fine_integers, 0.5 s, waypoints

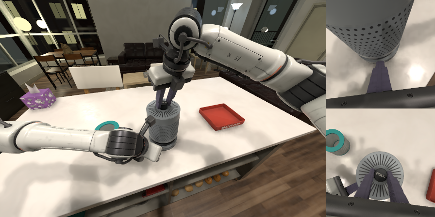R 507 -40 224, 33 14 -93, 40 -91 0, 35. L 432 4 33, 46 -28 -85, -53 -85 -1, 0. Base. Head -5 38. Camera 153 -7 475, 79 -7 -61, -9 -100 0
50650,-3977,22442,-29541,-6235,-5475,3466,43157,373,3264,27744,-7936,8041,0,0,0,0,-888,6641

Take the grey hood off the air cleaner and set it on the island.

51052,-4152,29245,-29532,-6235,-5442,0,43026,774,3093,27971,-7919,7523,37,-15,3,-3,-890,6636
